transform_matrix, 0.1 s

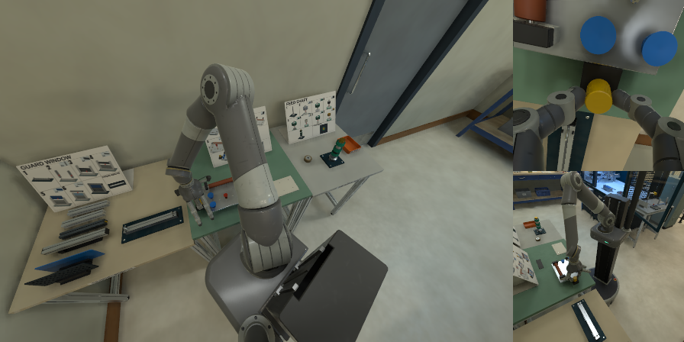R 495 25 81, 0 0 -100, -96 27 0, 27, tips 0 -26 176, 30 125 157, 0 24 178, -30 124 157. Base. Head -45 53. Camera -8 104 884, 42 -43 -80, -71 -70 0
matrix: -0.267 -0.964 0.002 0.495 -0.964 0.267 0.000 0.025 0.000 -0.002 -1.000 0.081; gripper: 0.027; thumb: 0.000 -0.026 0.176; index: 0.030 0.125 0.157; middle: 0.000 0.024 0.178; ring: -0.030 0.124 0.157
base: 0.000 0.000 0.000
head: -0.792 0.925

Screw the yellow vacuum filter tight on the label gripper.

matrix: -0.529 -0.848 0.001 0.496 -0.848 0.529 -0.001 0.024 0.000 -0.002 -1.000 0.081; gripper: 0.010; thumb: 0.000 -0.013 0.171; index: 0.030 0.119 0.162; middle: 0.000 0.003 0.170; ring: -0.030 0.120 0.161
base: 0.000 0.000 -0.001
